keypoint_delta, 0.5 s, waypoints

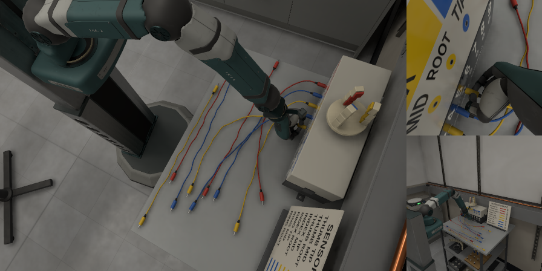R 212 906 319, 76 57 31, -30 73 -61, 1, tips 18 36 106, 18 58 108, 6 46 62. Base. Camera 945, -13 94 31, 99 13 0

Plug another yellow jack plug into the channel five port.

R509498497500502497503496502t504519488i504480486m500500500 B500500500
